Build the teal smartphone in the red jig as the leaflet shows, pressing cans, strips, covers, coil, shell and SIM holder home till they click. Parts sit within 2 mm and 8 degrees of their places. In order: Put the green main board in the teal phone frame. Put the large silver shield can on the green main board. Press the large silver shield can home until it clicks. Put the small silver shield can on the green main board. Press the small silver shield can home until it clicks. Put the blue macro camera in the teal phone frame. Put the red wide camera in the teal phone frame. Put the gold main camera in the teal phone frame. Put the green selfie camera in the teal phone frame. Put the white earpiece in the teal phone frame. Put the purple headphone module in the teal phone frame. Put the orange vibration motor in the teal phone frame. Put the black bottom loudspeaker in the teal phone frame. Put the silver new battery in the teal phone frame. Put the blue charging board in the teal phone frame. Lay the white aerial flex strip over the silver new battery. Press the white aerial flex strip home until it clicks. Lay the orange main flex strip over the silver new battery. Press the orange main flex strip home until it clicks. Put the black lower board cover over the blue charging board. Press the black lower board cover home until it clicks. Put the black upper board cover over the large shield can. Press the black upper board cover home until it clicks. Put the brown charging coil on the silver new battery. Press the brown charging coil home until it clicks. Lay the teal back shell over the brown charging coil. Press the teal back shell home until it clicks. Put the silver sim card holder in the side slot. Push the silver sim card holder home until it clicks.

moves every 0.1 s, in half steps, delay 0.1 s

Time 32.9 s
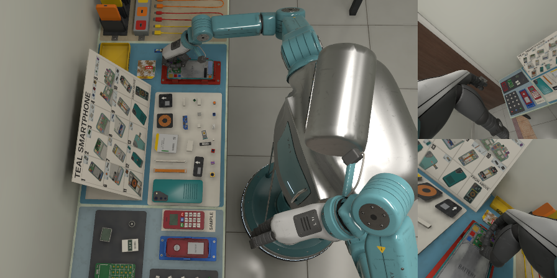C572 R464862438500599488400500504000t518539607i519551608m507543569e560812447 L533705274500600500597500523096t515512623i521394624m504394625e578702227

hold
R500502500
R500504500
R500508500
R500510500
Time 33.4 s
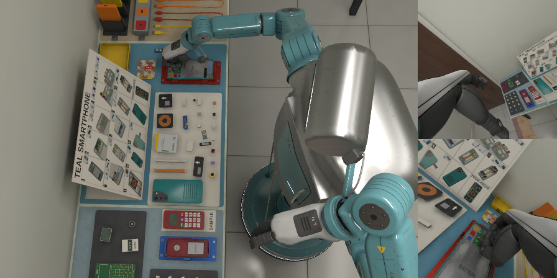C572 R463863438500599488400500504000t518539606i519551608m507543568e560812447 L533705274500600500597500523096t515512623i521394624m504394625e578702227

R501512501t500503498i500497498
R501516501t501506497i501495497m500501499
R501518501t501507497i501494497m500500498
R503520500i501494497m500500497
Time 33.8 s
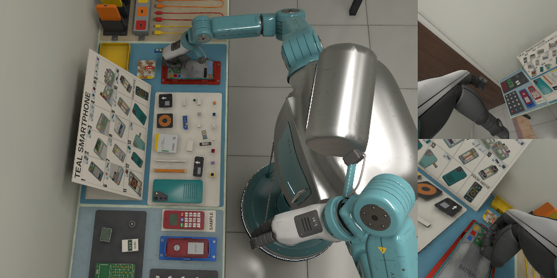C572 R463864438499599488400499504000t518540605i520550606m507544568e560812447 L533705273500600500597500523096t515512623i521394624m504394625e578702227

R503520500m500500497
Rm500500497
R503512500m500501498
R503498500
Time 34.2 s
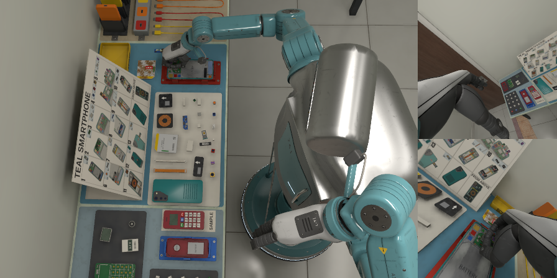C572 R463864438499599488400499504000t518540605i520550606m507544564e560812447 L533705273500600500597500523096t515512623i521394624m504394625e578702227

R503490500m500501499
R501488501t501507497
R501488504
R500488508
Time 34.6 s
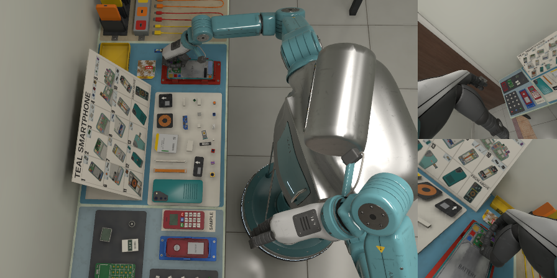C572 R464862438500599488400500504000t518540606i519550607m507545563e560811448 L533705274500600500597500523096t515512623i521394624m504394625e578702227

R499490511
R500494508
R501496504
hold
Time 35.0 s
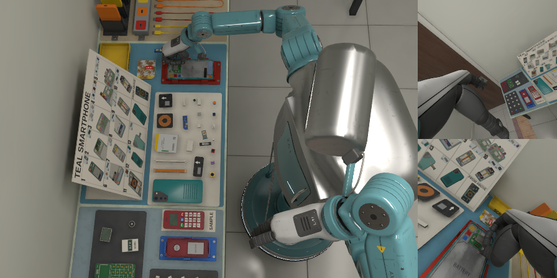C572 R464860440500599488400500504000t518540606i519550607m507545563e560810449 L533705274500600500597500523096t515512623i521394624m504394625e578702227

Rt500502499i500498499m500501498
Rt500501499i500500499m500500501
Rm500499503
R500496497t500500499i500500499m500498503
R503486492500498500500t500497500i500504501m500498504
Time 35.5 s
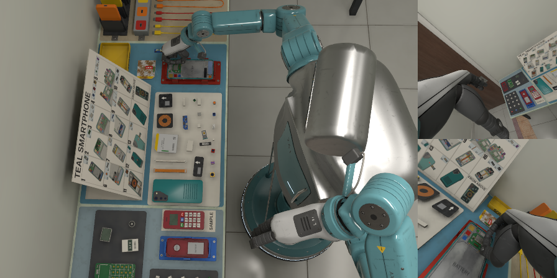C572 R464860440500599488400500504000t517540606i519552607m507544564e560810449 L533705274500600500597500523096t515512623i521394624m504394625e578702227

R511480479t500493501i499509501m499500508
R520478460i499510501m499500507
R531484439500498500500i499506500m500501506
R540490423m500500502
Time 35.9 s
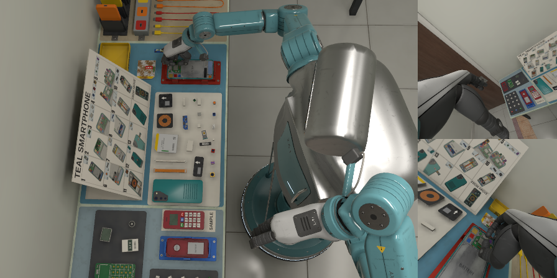C572 R467856434500599488400500503004t517533607i518561608m506543572e564811448 L533705274500600500597500523096t515512623i521394624m504394625e578702227

R544498414500496500500m500500502
R544502411m500500501
R544508414
R541512420500498500500
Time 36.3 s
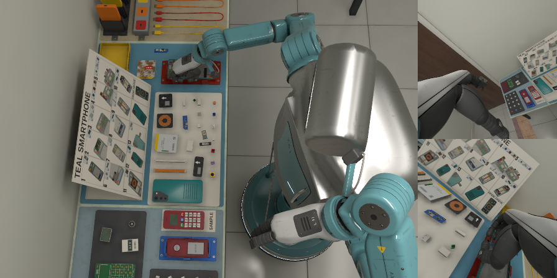C572 R476855415500599488400500501005t517532607i518562608m506543574e570816441 L533705274500600500597500523096t515512623i521394624m504394625e578702227

R534518431499496499500
R528520442
R523522454500498500500
R516522467
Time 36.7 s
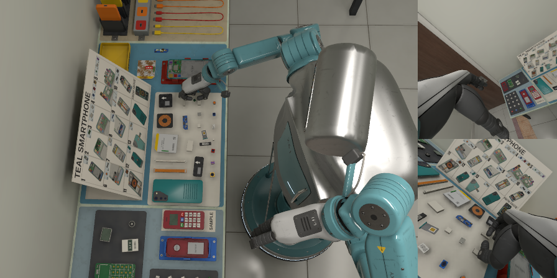C572 R483859401500599488400500500005t517532607i518562608m506543574e574820435 L533705274500600500597500523096t515512623i521394624m504394625e578702227

R511520479
R505516490
R501510499
R500504500
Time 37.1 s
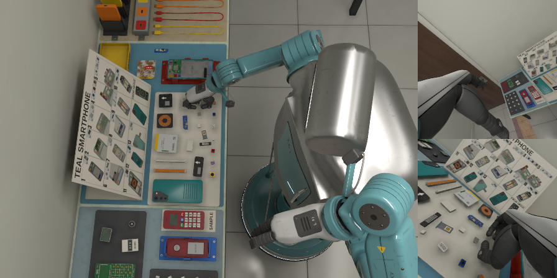C572 R484863397500599488400500499005t517532607i518562608m506543574e576822432 L533705274500600500597500523096t515512623i521394624m504394625e578702227

hold
hold
hold
R500508494
R499516487499498499500
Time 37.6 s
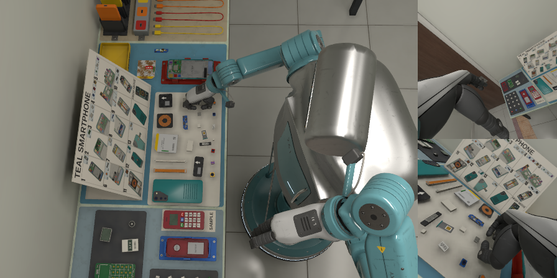C572 R485864397500599488400500499005t517532607i518562608m506543574e576822432 L533705274500600500597500523096t515512623i521394624m504394625e578702227

R499522484
R501522489
R500516494
R500508497
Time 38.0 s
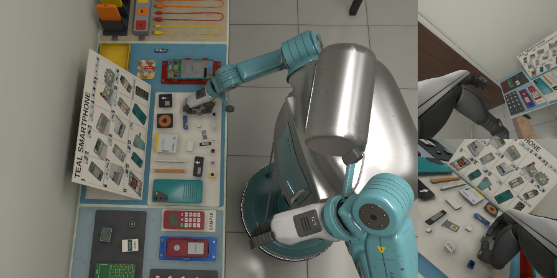C572 R485868395501599488400501498005t517532607i518562608m506543574e576823430 L533705274500600500597500523096t515512623i521394624m504394625e578702227

R500504500
hold
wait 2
Rt500505500i500496500
hold
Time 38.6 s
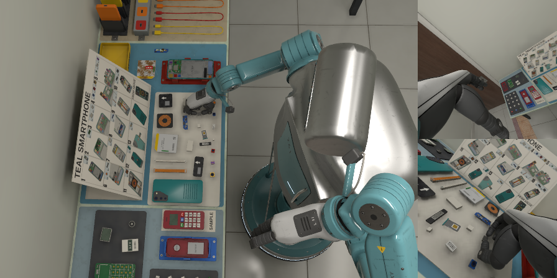C572 R485868395501599488400500498005t517533607i518562608m506543574e576823430 L533705274500600500597500523096t515512623i521394624m504394625e578702227

Ri500496500
Rt500500499i500498500
Rt501499498i501498498m500500499
Rt501501498i501497498m500500497
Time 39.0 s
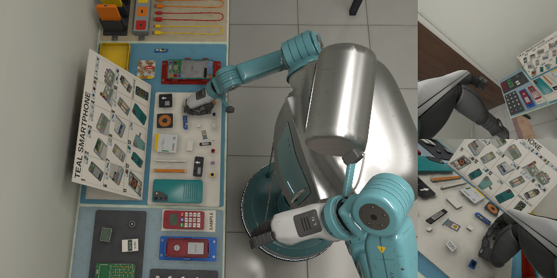C572 R485868395501599488400500498000t517536607i518559608m506543574e576823430 L533705274500600500597500523096t515512623i521394624m504394625e578702227

R500498500
R500496500t500503499i500497499m500500497
R500490500m500500497
R500480500m500500497
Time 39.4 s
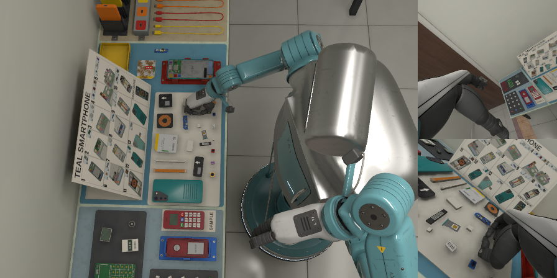C572 R485868395501599488400500498001t518535606i519558608m506544571e576823430 L533705274500600500597500523096t515512623i521394624m504394625e578702227

R500478500m500500497
R500482500m500500497
R500488500m500500497
hold
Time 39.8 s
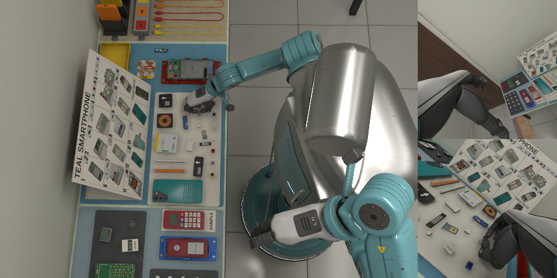C572 R485864395501599488400501498001t518535606i518558608m507544567e575823431 L533705274500600500597500523096t515512623i521394624m504394625e578702227

hold
Ri500496499m500501499
hold
R498496504
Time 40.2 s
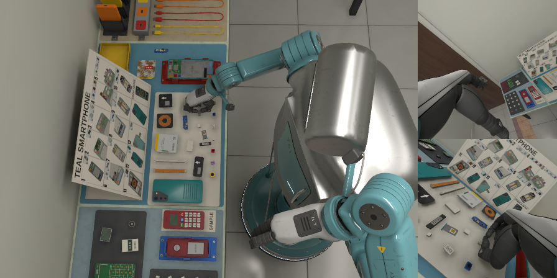C572 R485863395501599488400500498001t518535606i518557608m507544565e575823431 L533705274500600500597500523096t515512623i521394624m504394625e578702227

R494484511500502500500
R487476525
R480476543500504500500
R470478565500504500500
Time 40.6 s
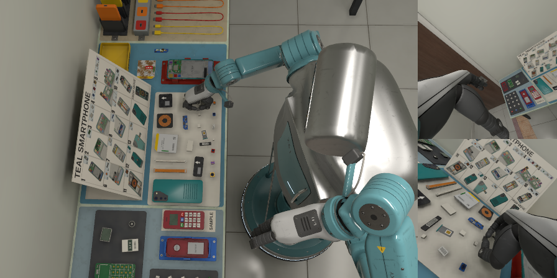C572 R483860398500599488400500500001t518535606i518557608m507545565e573821434 L533705274500600500597500523096t515512623i521394624m504394625e578702227

R462482586500506500500
R456486597500506500500
R456492600500506500500
R456498597501508501500
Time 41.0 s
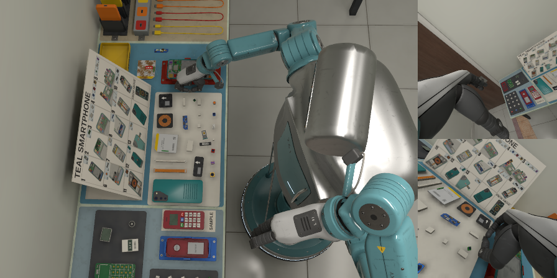C572 R475856417500599487400501504001t518535606i518557608m507545565e568815443 L533705274500600500597500523096t515512623i521394624m504394625e578702227

R459504591501508501500
R464508582501506501500
R468512569501504501500
R476516554500504500500
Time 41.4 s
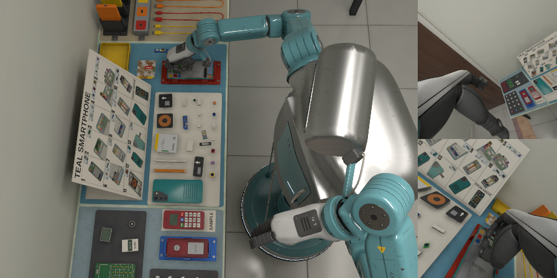C572 R466858436499599488400500508001t518535606i518557608m507545565e562811447 L533705274500600500597500523096t515512623i521394624m504394625e578702227

R481518539
R489518524501502501500
R495516513
R498510504
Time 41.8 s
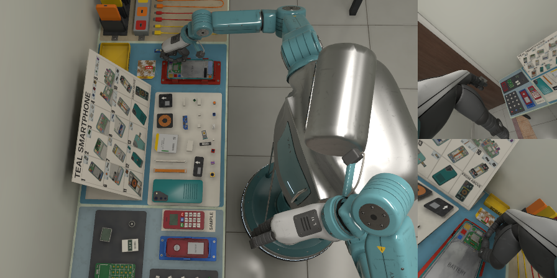C572 R463861443499599488401500510001t518535606i518557608m507545565e560811448 L533705274500600500597500523096t515512623i521394624m504394625e578702227

hold
Ri501496497
hold
hold
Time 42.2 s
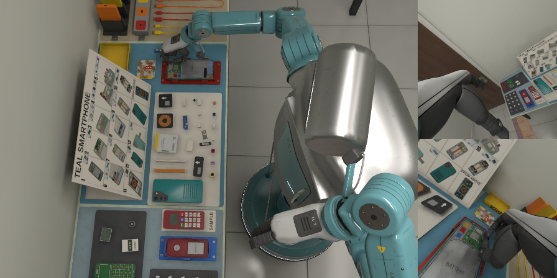C572 R463862444498599488401500510002t518534606i518557608m507545565e560811448 L533705274500600500597500523096t515512623i521394624m504394625e578702227

R501504499500502500500
R501508499
R501506499
hold
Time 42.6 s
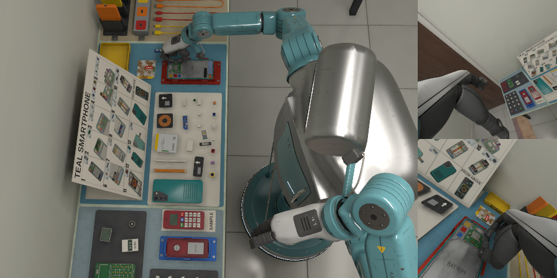C572 R463863443498599488401500511002t518534607i519557607m507545565e560812447 L533705274500600500597500523096t515512623i521394624m504394625e578702227

R500500500500500497500
hold
R500500500500500500500
hold
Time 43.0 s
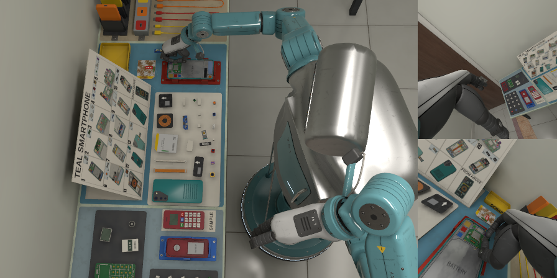C572 R463863443499599488401501511002t518534607i519557607m507545565e560812447 L533705274500600500597500523096t515512623i521394624m504394625e578702227

Rt500503499i500498499
Rt500501500i500499500
Rt500499500i500501500
Rt500498500
